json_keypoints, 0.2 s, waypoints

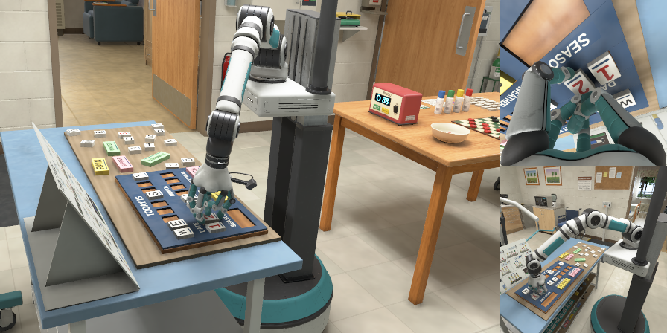R 429 580 49, 11 -5 -99, 98 15 10, 35, tips 0 -36 146, -20 7 93, 12 17 148, -11 17 148, 13 4 122. Base. Camera 769 1759 684, -33 -87 -37, -94 33 7
{"arm": {"points": [415.8, 585.8, 168.0, 401.8, 575.7, 46.1, 456.3, 583.9, 51.7], "thumb": [0.0, -36.4, 146.3], "index": [-19.6, 6.9, 93.0], "middle": [11.8, 16.8, 148.1], "ring": [-11.1, 16.9, 148.0], "little": [13.0, 4.3, 122.2]}, "base": [0.0, 0.0, 0.000]}

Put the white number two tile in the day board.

{"arm": {"points": [423.9, 579.8, 166.6, 410.1, 575.7, 45.7, 450.4, 581.7, 47.8], "thumb": [0.0, -31.7, 145.1], "index": [-19.5, 6.7, 93.4], "middle": [10.3, 11.7, 145.6], "ring": [-9.8, 11.5, 145.2], "little": [13.8, 5.0, 120.8]}, "base": [0.0, 0.2, 0.000]}
